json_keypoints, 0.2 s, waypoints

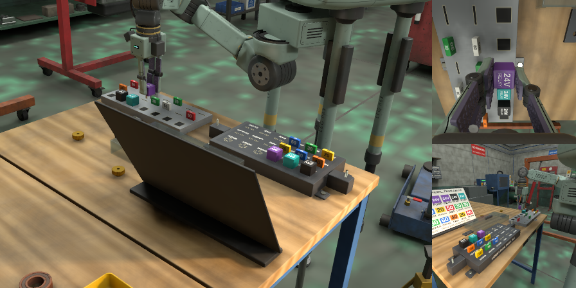R 596 -61 958, 0 0 -100, 93 36 0, 27. Base. Camera 1104 1175 1487, -45 -76 -47, -87 49 5
{"arm": {"points": [596.1, -61.1, 1077.5, 574.6, -69.9, 957.5, 618.1, -53.0, 957.6]}, "base": [0.0, 0.0, 0.000]}

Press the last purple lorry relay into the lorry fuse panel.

{"arm": {"points": [562.6, 25.3, 1094.6, 553.5, 21.3, 974.6, 572.2, 28.5, 974.6]}, "base": [-0.4, 0.4, 0.000]}
